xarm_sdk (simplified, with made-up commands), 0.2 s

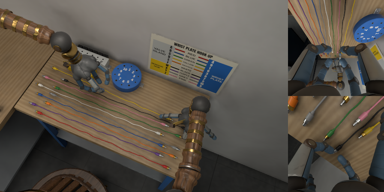R 734 -348 22, 0 0 -100, 97 23 0, 22, tips 0 -21 163, 146 0 157, 0 20 163, -145 0 159. L 589 92 207, 11 -49 -86, 55 75 -36, 43, tips 0 32 179, 32 0 179, 0 -31 179, -31 0 179. Base. Camera 214 -379 1243, 39 23 -89, 59 -81 5
right.set_servo_cartesian([734.4, -347.7, 22.0, -179.8, -0.1, 103.3])
right.set_gripper_position(95)
right.move_thumb(0.0, -21.0, 162.6)
right.move_index(145.7, 0.0, 157.4)
right.move_middle(0.0, 20.4, 162.7)
right.move_ring(-144.7, 0.0, 158.8)
left.set_servo_cartesian([588.6, 92.3, 207.1, -157.6, 20.9, 151.9])
left.set_gripper_position(188)
left.move_thumb(0.0, 31.5, 178.7)
left.move_index(31.6, 0.0, 178.9)
left.move_middle(0.0, -31.2, 179.0)
left.move_ring(-31.2, 0.0, 179.0)
base.move(0.0, 0.0, 0.0)

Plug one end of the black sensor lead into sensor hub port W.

right.set_servo_cartesian([735.7, -347.7, 4.9, -180.0, 0.0, 103.3])
right.set_gripper_position(96)
right.move_thumb(0.0, -21.1, 162.6)
right.move_index(146.0, 0.0, 157.1)
right.move_middle(0.0, 21.0, 162.4)
right.move_ring(-146.1, 0.0, 157.8)
left.set_servo_cartesian([588.7, 92.3, 207.0, -157.7, 20.9, 151.9])
left.set_gripper_position(190)
left.move_thumb(0.0, 32.2, 178.8)
left.move_index(31.9, 0.0, 179.3)
left.move_middle(0.0, -32.0, 179.3)
left.move_ring(-32.0, 0.0, 179.3)
base.move(-0.1, 0.0, 0.0)
